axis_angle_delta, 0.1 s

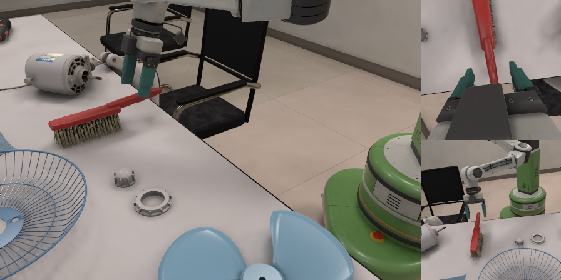R 806 312 97, 22 22 -95, 71 -71 0, 80. Camera 488 1099 469, 14 -83 -54, -99 -17 0

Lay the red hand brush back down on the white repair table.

position: -1.9 -2.0 4.0; rotation: -0.61 0.77 0.19 0.3; gripper: 9.4
